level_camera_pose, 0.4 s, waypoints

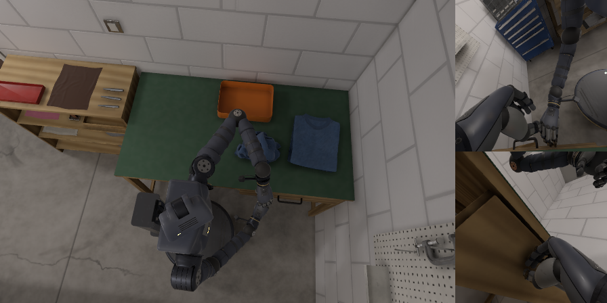R 226 1664 349, 42 49 76, 24 -87 43, 6, tips 15 36 124, 21 54 124, 4 59 125, -13 59 122, -27 61 109. L 167 1408 291, -1 100 9, -19 -9 98, 22, tips 15 -28 124, 21 -66 125, 5 -65 125, -13 -66 122, -27 -68 109. Base. Camera 2361, 0 93 36, 100 0 0
R557916337542549576524413543006t500500500i500500500m500500500r500500500l500500500 L542852323499600509481491598022t500500500i500500500m500500500r500500500l500500500 B500500500

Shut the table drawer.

R557917340542550576524413543012i501511503r500501500 L542852323498600509481491598022t500501500
